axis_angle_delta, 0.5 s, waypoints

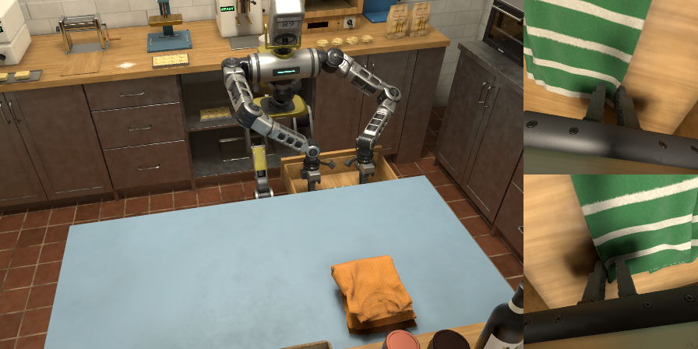R 438 38 690, 13 0 -99, 99 0 13, 16. L 437 266 690, 12 0 -99, -99 -1 -12, 16. Base. Camera 1832 -397 1932, -78 12 -62, 18 98 -2

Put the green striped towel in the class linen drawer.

right position: 0.4 -0.1 -0.2; rotation: 0.23 -0.97 0.06 1.5; gripper: 0.6
left position: 0.4 -0.1 -0.2; rotation: 0.18 -0.98 -0.02 1.4; gripper: 0.5
base: 0.1 0.0 0.0
